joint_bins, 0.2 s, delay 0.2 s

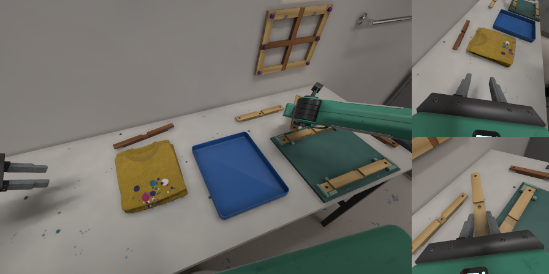R joints 85 72 -103 110 -150 68 93, 627 -514 80, 61 -45 -65, -59 -80 0, 29. L joints 48 88 -56 118 123 -50 125, 488 346 143, 27 -68 -68, -93 -37 1, 43. Torso joints 581. Base. Camera 132 -18 572, 67 -15 -72, -22 -97 0

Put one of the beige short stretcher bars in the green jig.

125 156 128 127 141 85 86 0 128 128 128 128 128 128 128 99 128 128 128 128
